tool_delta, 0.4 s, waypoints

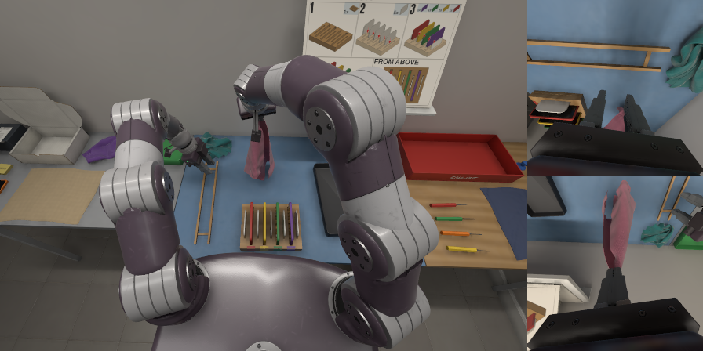R -14 497 533, 3 86 52, -98 13 -15, 1. L -213 750 521, 37 93 -3, 12 -2 99, 34. Base. Head 5 57. Camera 1672, 0 84 54, 100 0 0

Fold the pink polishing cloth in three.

R491501499500499535499 L500500500 B500500500 E501500
